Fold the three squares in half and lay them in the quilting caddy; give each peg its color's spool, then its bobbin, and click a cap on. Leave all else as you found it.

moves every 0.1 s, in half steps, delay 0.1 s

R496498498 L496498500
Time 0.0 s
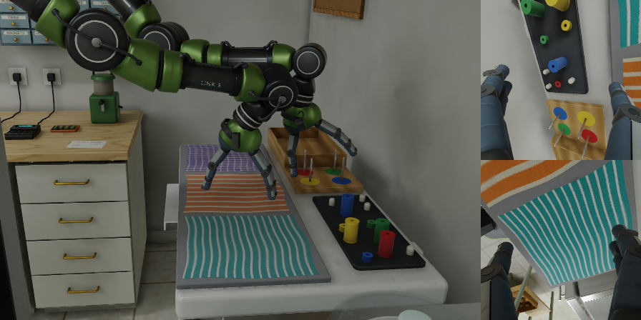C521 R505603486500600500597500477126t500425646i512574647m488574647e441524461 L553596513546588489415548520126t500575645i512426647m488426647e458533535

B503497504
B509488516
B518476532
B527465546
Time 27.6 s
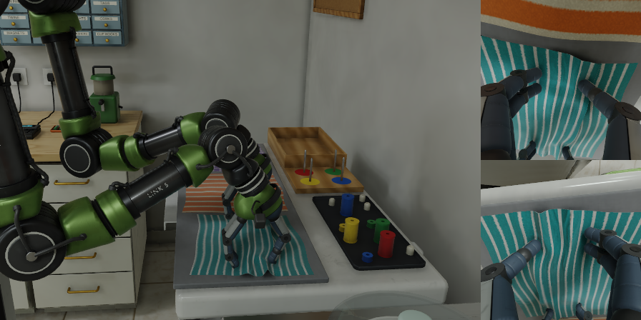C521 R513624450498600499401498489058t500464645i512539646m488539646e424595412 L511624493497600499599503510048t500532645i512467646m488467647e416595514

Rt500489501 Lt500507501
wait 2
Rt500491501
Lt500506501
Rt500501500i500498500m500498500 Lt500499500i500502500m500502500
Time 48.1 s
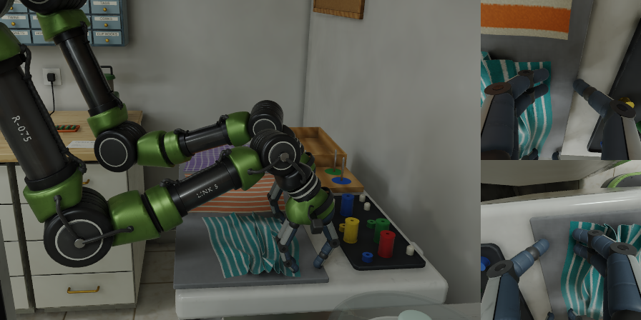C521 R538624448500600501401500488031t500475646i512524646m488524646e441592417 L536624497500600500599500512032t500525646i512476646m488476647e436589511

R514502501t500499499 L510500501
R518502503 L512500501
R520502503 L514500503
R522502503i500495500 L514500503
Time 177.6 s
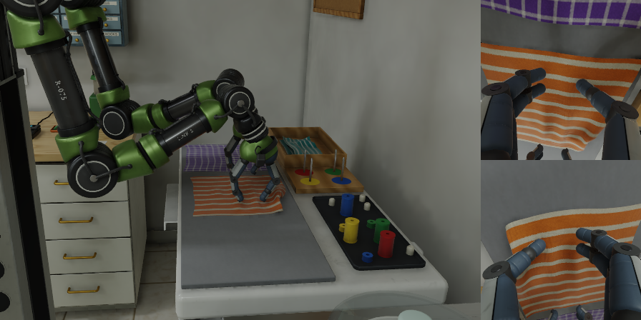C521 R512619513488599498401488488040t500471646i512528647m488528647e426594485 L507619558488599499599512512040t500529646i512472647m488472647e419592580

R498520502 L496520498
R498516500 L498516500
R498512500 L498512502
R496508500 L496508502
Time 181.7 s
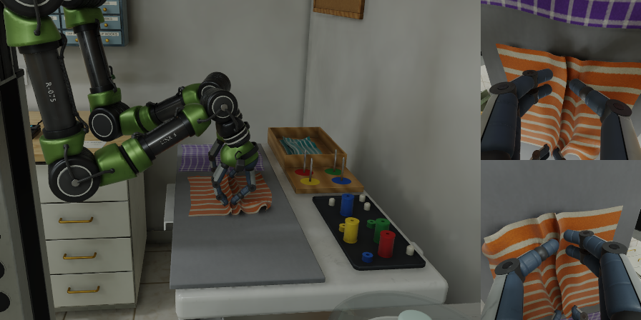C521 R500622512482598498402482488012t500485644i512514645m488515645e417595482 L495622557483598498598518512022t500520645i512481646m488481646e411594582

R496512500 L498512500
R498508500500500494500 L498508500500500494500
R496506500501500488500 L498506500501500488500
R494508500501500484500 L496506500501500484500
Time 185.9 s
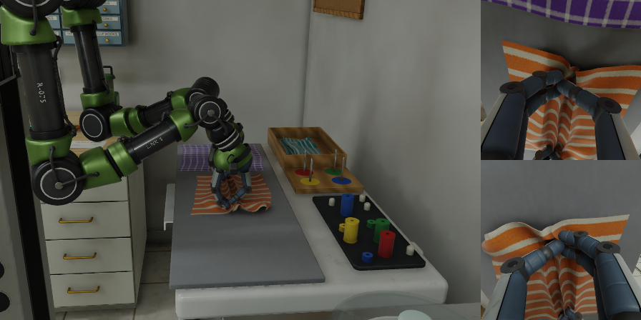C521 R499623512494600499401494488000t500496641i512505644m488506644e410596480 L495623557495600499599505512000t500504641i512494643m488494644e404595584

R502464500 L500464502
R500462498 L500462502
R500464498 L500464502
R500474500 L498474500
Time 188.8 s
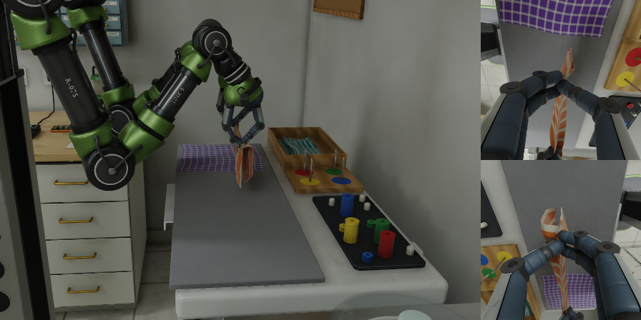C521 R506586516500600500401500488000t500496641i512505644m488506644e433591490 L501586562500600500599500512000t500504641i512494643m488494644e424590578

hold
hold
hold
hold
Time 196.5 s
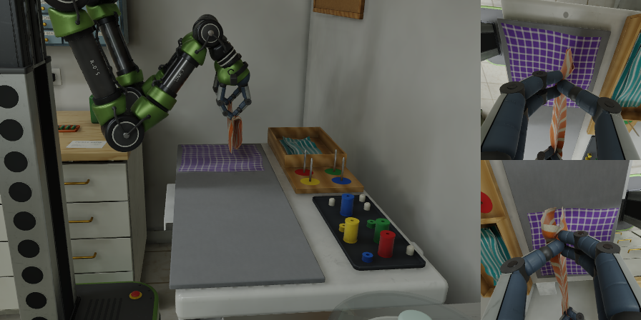C521 R500586580501600500401501489000t500496641i512505644m488506644e426591553 L495586625500600500599500511000t500504641i512494643m488494644e418590642

R523500521500500498500 L523500521500500496500
R525500523500500496500 L525500523
R529500524 L529500526500500496500
R533500526500500496500 L531500528500500496500
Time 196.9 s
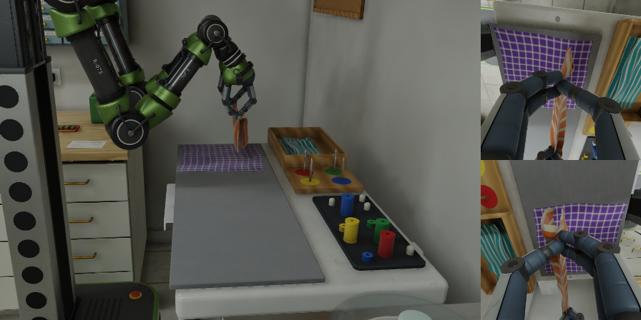C521 R504586583502600500401502489000t500496641i512505644m488506644e428590555 L499586628501600500599499511000t500504641i512494643m488494644e420590643

R537500528500500496500 L535502528500500494500
R538504530500500494500 L538504530
R542504532 L542504532502500494500
R544506530502500494500 L544506532
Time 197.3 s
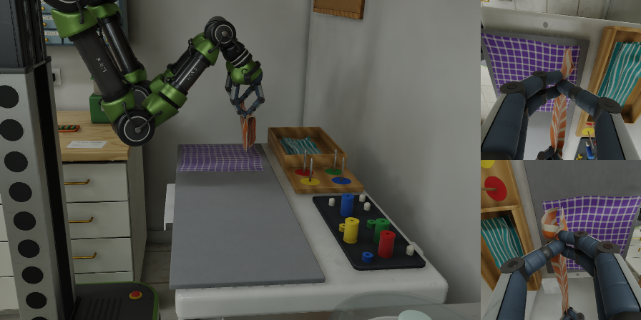C521 R511587588504600500401504489000t500496641i512505644m488506644e432589557 L505587633504600500599496511000t500504641i512494643m488494644e422589644

R549508527502500494500 L549508527500500494500
R551510519 L553510521500500494500
R555514513500500494500 L555512513500500494500
R558516507500500494500 L558516509500500494500
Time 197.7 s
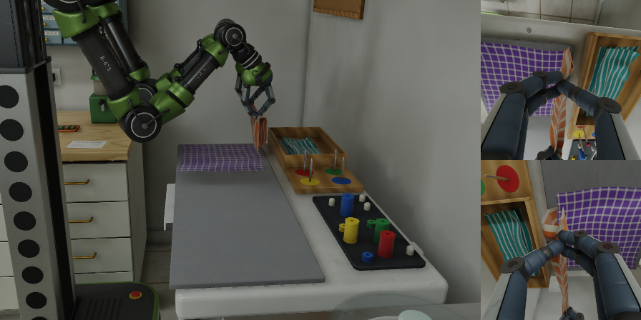C521 R519589592507600501401507489000t500496641i512505644m488506644e436587560 L514588638506600501599494511000t500504641i512494643m488494644e425588645

R560520505500500494500 L560520507500500494500
R560522505500500494500 L560522507500498492500
R560524505502500492500i500480489 L560526507
R560528505 L560526507502500492500
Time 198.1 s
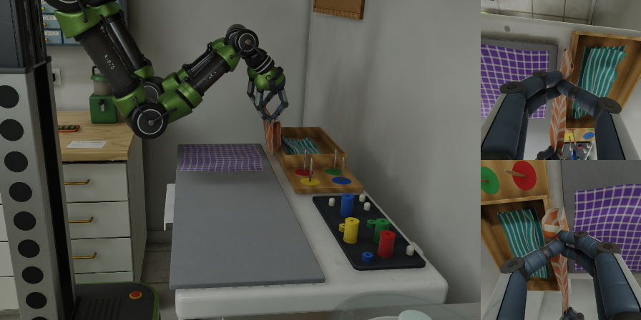C521 R530592594510600501401510489000t500496641i512505644m488506644e440585561 L525592639509600501599491512000t500504641i512494643m488494644e430586646

R558528505502498492500 L558528505502500492500
R558530505500498494500 L556532505500500492500
R556534505500500492500 L556534505500500492500
R554534507 L554536507i500519490
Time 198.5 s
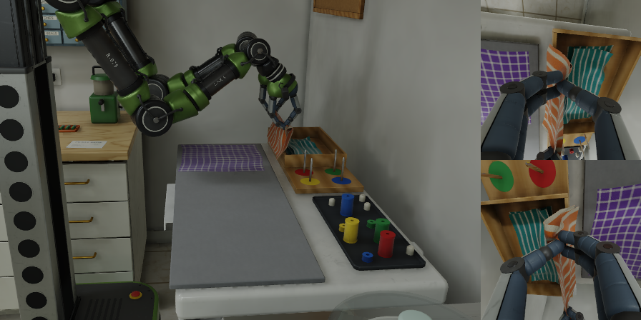C521 R540597595513599501402513488000t500496641i512505644m488506644e444583561 L535597640513599502598487512000t500504641i512494643m488494644e433584646

R552536507500500494500 L552536507500500494500
R552536505500500494500 L552534507500500494500
R552536505500500492500 L550534505500500492500i500519490
R550534505 L550534505
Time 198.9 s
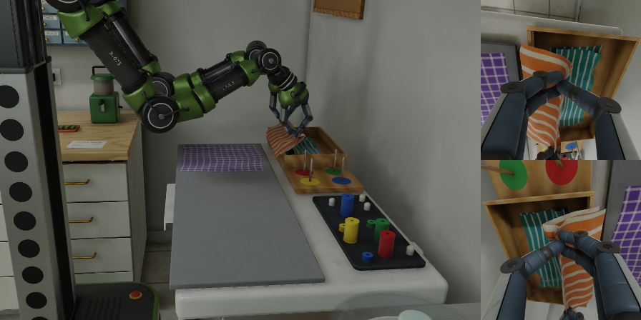C521 R549603596516599502402516488000t500496641i512505644m488506644e447581562 L544604641516599502598484512000t500504641i512494643m488494644e437582646

R548532505502500494500 L548532505500500494500
R546530504502500494500 L546532504500500494500t500478485
R544532504500500494500 L544532504500500494500
R542528504500500494500 L542528504500500494500
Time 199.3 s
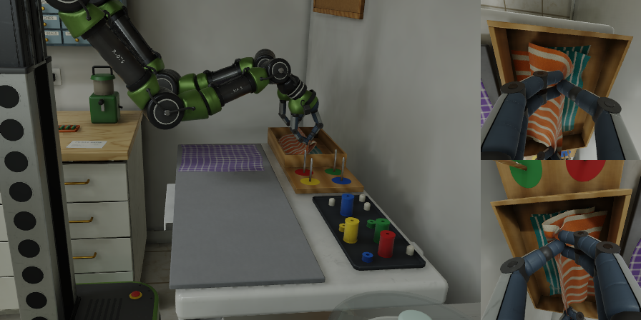C521 R558609597519598502402519489000t500496641i512505644m488506644e451578562 L553609642519598502598481512000t500504641i512494643m488494644e441579647

R540526504500500494500 L540526506500500494500
R536524504 L538524506
R534522502500500496500 L534522504500500496500
R532520502500498496500 L532520504502500496500
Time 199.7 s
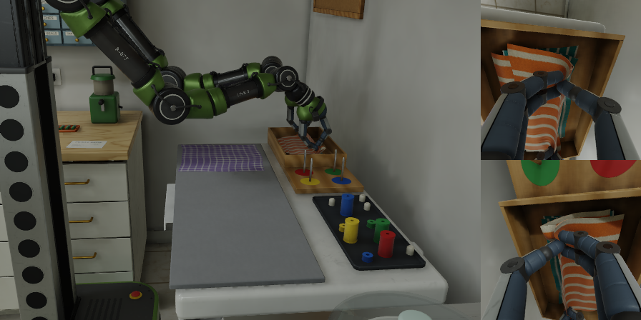C521 R565614598521598502403521489000t500496641i512505644m488506644e455575563 L560614643521598502597479512000t500503641i512494643m488494644e445576647

R530518502 L528516504
R524516501500500496500 L524514503500500496500
R520512503 L522510503500500496500
R516508501500500496500 L516510503
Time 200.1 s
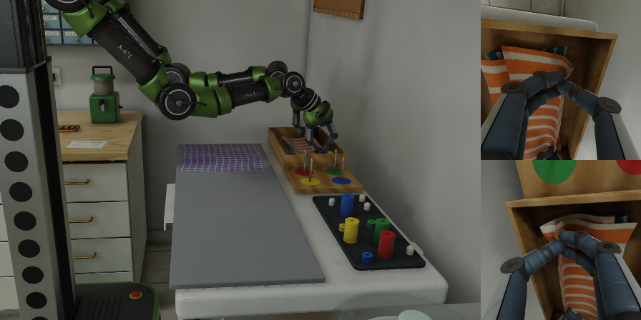C521 R570617598523597503403523488000t500496641i512505644m488506644e459572564 L565617644523597503597477511000t500503641i512495643m488494644e448573647

R510504501 L510506501
L504502500
hold
hold
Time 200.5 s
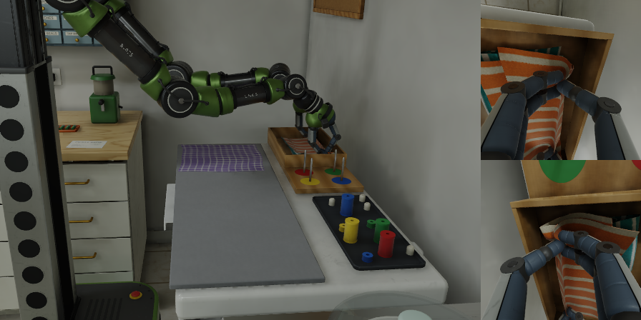C521 R572619599524597503404524488000t500496641i512505644m488506644e460570564 L567619644524597503596476511000t500503641i512495643m488494644e450572647

R498498500
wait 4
Rt500520488i500483492m500482491 Lt500481489i500516492m500517492
R496498500t500507497i500495498m500494497 L496498500t500494497i500505498m500506497
Rt500492503i500506502m500506501 Lt500508504i500494502m500494502
R494498498t500488504i500510502m500509502 L494496500t500513505i500490503m500490503
R494496498t500484504i500513502m500512502 L494494500t500517505i500488503m500488503
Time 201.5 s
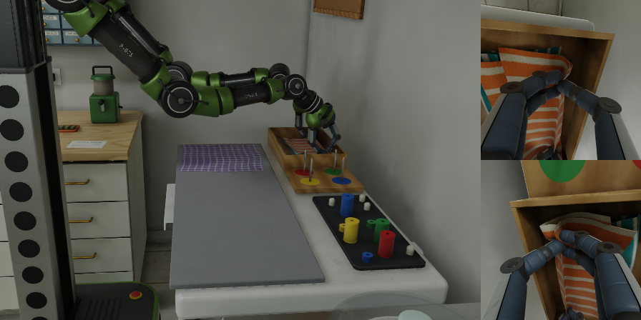C521 R572619599524597503404524488000t500493642i512508645m488508645e460570565 L567619644524597503596476511000t500506642i512492645m488492645e450572647

R494494498t500490503i500509502m500508502 L494492500t500511503i500492502m500492502
R496488500t500496501i500504501m500504501 L496490498t500504500
R496484500 L496484498i500499500m500499500
R496474500500500504500 L498474498500500504500
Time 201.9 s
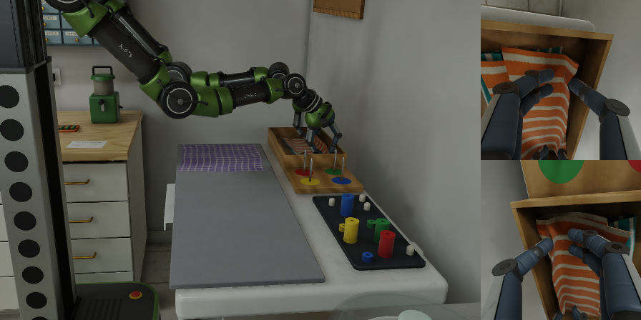C521 R572618599524597503404524488019t500481646i512518647m488517647e460571564 L566618644524597503596476511019t500519646i512483647m488483647e449573647

R496466500500500508500t500498500i500502500m500502500 L496464500500500508500t500502500i500498500m500498500
R494460500499500518500 L494460500497500516500
R490462499499500526500t500497500i500503500m500504500 L490464501497498524500t500504500i500496499m500496499
R482468499496500534500t500497500i500503500 L482470501496498534500
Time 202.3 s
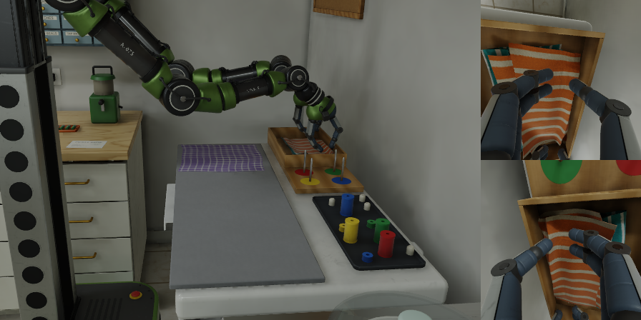C521 R571613599518598502402518488022t500480646i512519647m488519647e462569565 L566613644518598502598482512022t500520645i512481647m488481647e451571647

R476474499496500540500t500497500i500503500m500503500 L476474499496500540500t500503500i500496500m500497500
R470480498496500544500t500497500i500504500m500503500 L468480498496500544500t500503500i500496500m500497500
R464486496496500544500t500497500m500503500 L464486498494500544500t500504500i500495500m500495500
R464492496496500544500t500496500i500504500m500504500 L464490500494500544500t500504500
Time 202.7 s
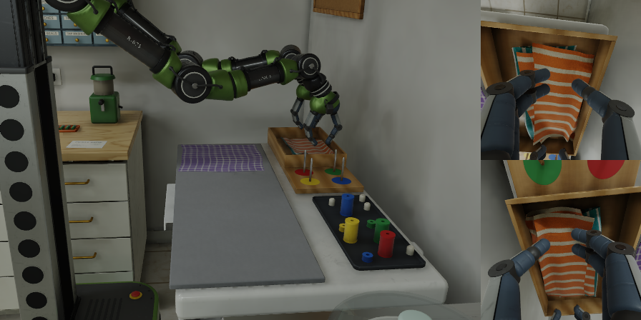C521 R567609598496600500401496488029t500476646i512523647m488522647e469561567 L562609644496600500599504512029t500524645i512477646m488478647e459563647

R466494496496500542500 L466494498494500542500m500497500
R472496498496500538500 L472496498496500538500
R478496499496500532500 L478498499496500532500
R486498499497500520500
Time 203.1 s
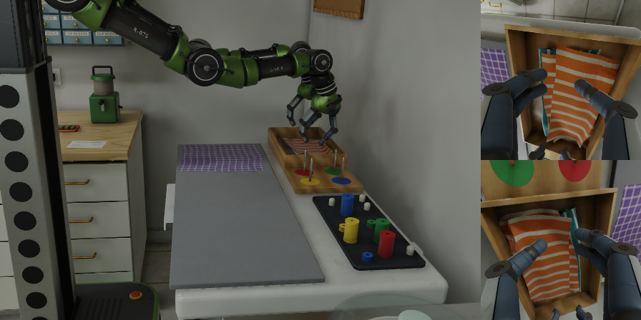C521 R562608598472596497405472488036t500473646i512526647m488525647e477550569 L556608643473596496595528512036t500527645i512474646m488474646e467553647

R490496497 L492496502499500510500
hold
L494496500
R496496500500500500500
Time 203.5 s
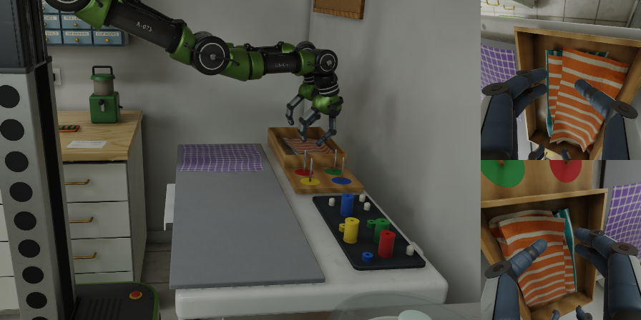C521 R560608598466594496407466489036t500473646i512526647m488526647e481542570 L555608643466594496593534512036t500527645i512474646m488474646e470547648

R496498500
hold
hold
hold
hold
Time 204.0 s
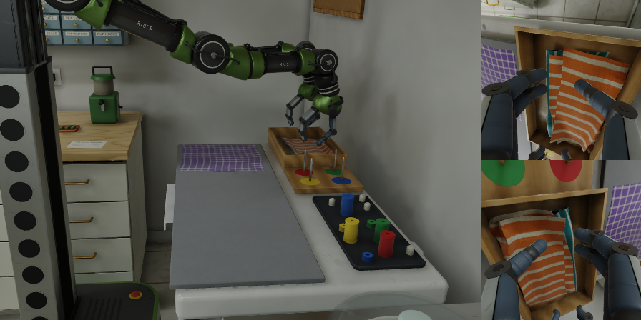C521 R561608598466594496407466489036t500473646i512526647m488526647e481541570 L555608643466594496593534512036t500527645i512474646m488474646e470547648

R490496495 L494496500
hold
R490496495
hold
hold
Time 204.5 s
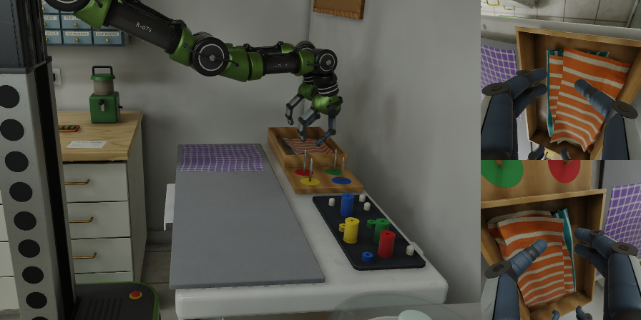C521 R560608598466594496407466489036t500473646i512526647m488526647e480544569 L555608643466594496593534512036t500527645i512474646m488474646e470547648

hold
R496500500500500498500 L496500500500500498500
R494514500501500490500 L494512500501500490500
R490528501503500482500 L490526499501500482500
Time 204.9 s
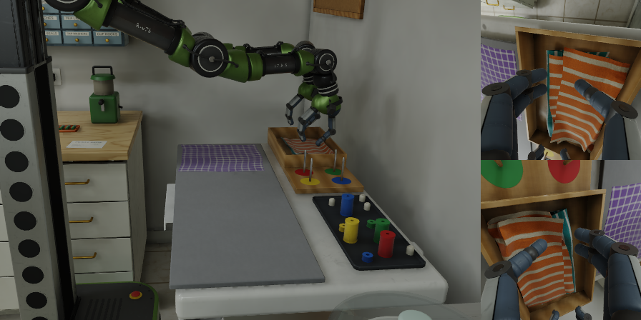C521 R560608598467594496406466489036t500473646i512526647m488526647e480544569 L555608643467594496594533512036t500527645i512474646m488474646e470548648

R488536501503500482500 L488538499501500482500
R488538503 L488538499
R490534503 L492536500
R492532504 L492532500
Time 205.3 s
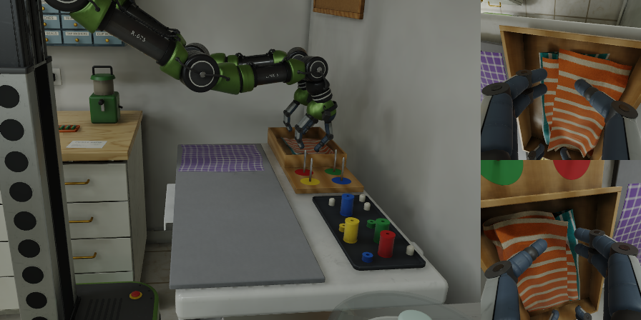C521 R559614598475597497404475488036t500473646i512526647m488526647e474554568 L554614643475597496596525512036t500527645i512474646m488474646e464557648

R494526502 L496526500
R496518500 L496518500
R496510500 L496510500
L496504500
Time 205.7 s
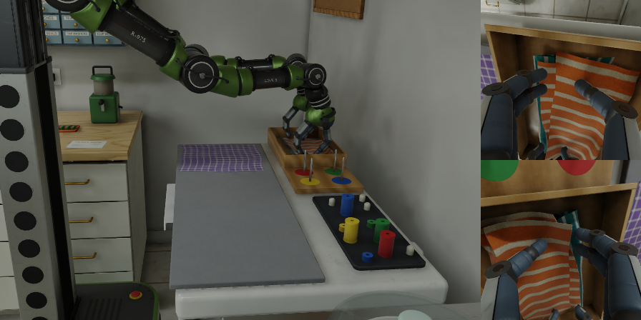C521 R558619599475597497404475488036t500473646i512526647m488526647e474554568 L554619643475597496596525512036t500527645i512474646m488474646e463558648

hold
R496500498 L496500500
R494500498 L494498498
R490498495 L490498495
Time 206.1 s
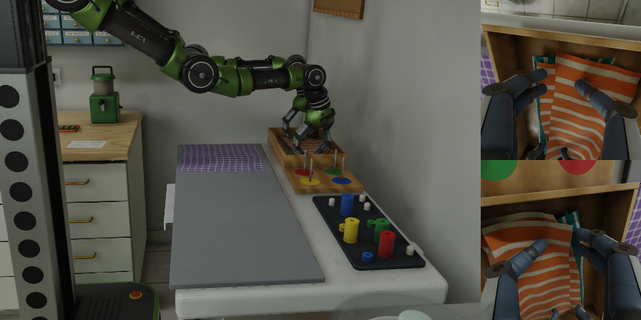C521 R558619599475597497404475488036t500473646i512526647m488526647e474554568 L553619643475597496596525512036t500527645i512474646m488474646e463558648

R488498495 L484498493
R486496495 L482498493
R484498493 L480498491
R482498493 L480498491
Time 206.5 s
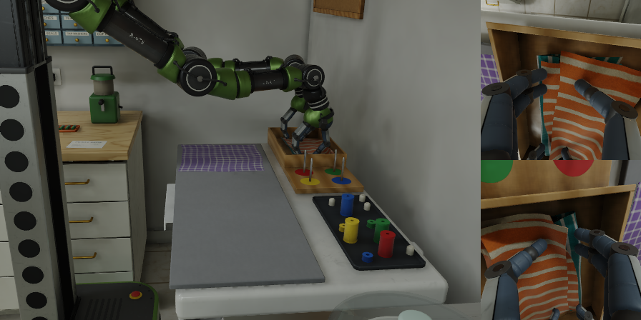C521 R557619598475597497404475488036t500473646i512526647m488526647e472556568 L552619642475597496596525512036t500527645i512474646m488474646e462560647

R484498493 L480498491
R484498493 L480498491
R486498495 L482498491
R488498495 L484498493
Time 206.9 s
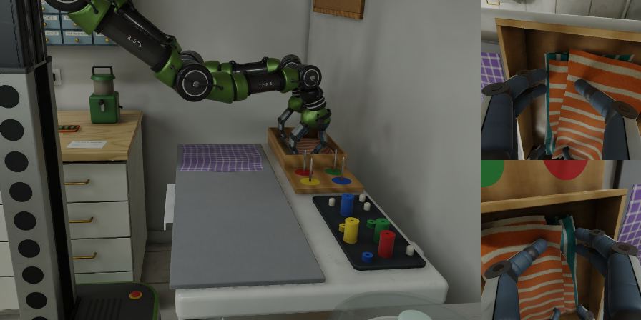C521 R555620597475597497404475488036t500473646i512526647m488526647e470560567 L549619641475597496596525512036t500527645i512474646m488474646e459563647

R492494498 L490496495
R494492498 L494490498
R496482498 L496482500
R496474498 L496474500
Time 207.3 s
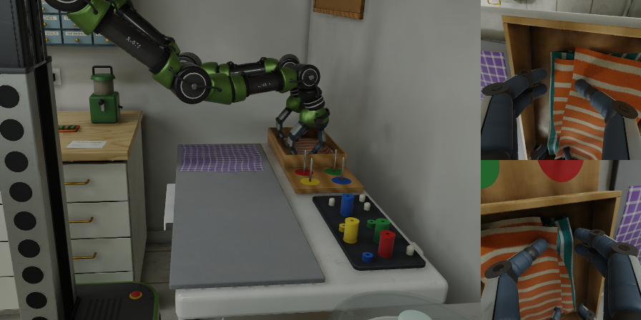C521 R554619597475597497404475488036t500473646i512526647m488526647e469561567 L547619640475597496596525512036t500527645i512474646m488474646e458565646

R498462500 L498464500
R496458500 L498456500
R498456500 L498458500
R496464500 L498462500
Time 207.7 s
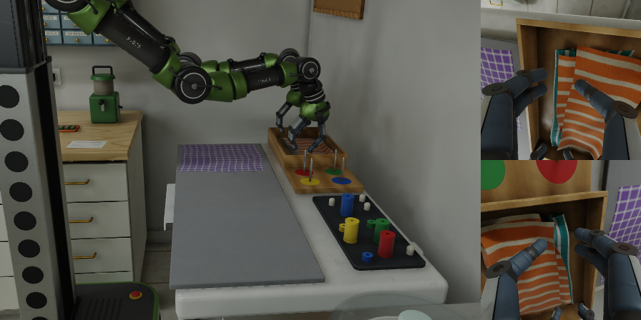C521 R554613597475597498404475488036t500473646i512526647m488526647e469561567 L547613640475597496596525512036t500527645i512474646m488474646e458564646

R498476500 L496476500
L498486500
hold
hold
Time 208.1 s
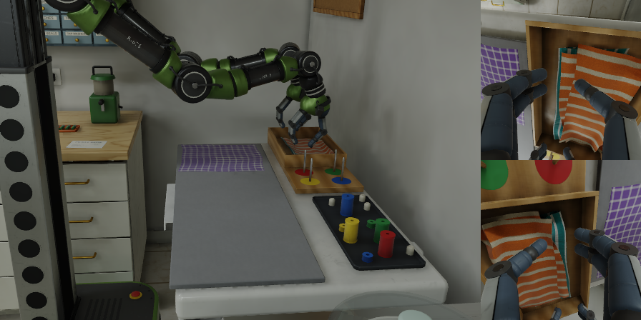C521 R554610597475597498404475488036t500473646i512526647m488526647e469561567 L547609640475597496596525512036t500527645i512474646m488474646e458564646

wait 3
R500498500
L498500500
hold
hold
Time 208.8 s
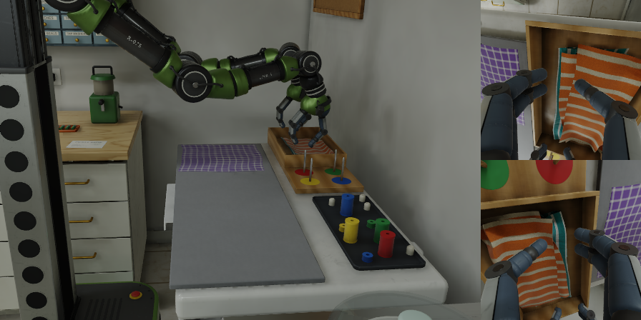C521 R554610597475597497404475488036t500473646i512526647m488526647e470560567 L547610640475597496596525512036t500527645i512474646m488474646e458564646

hold
R504506500 L506506502
R508516502498498498500 L514516507502500500500
R512528505 L519528511
R514534507 L521534511
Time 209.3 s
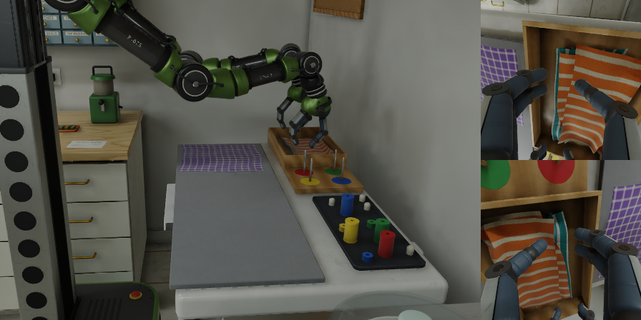C521 R555611597475597497404475488036t500473646i512526647m488526647e470559567 L549611641475597497596525512036t500527645i512474646m488474646e459563647

R514536507 L521534511
R512532507 L519532511
R508526504 L514526509
R502520502 L506520504
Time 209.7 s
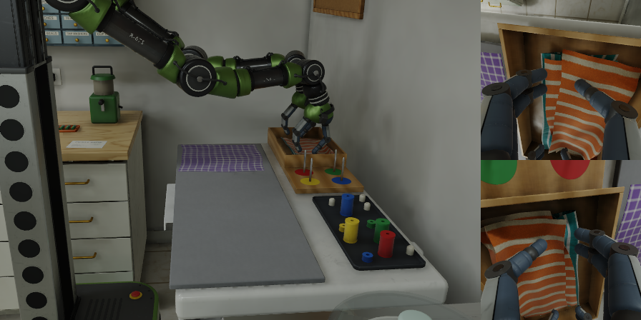C521 R558617598475597496404475488036t500473646i512526647m488526647e472556568 L553617643475597497596526512036t500527645i512474646m488474646e463558647

R498512500 L500512502
R496506500 L498506500
hold
hold
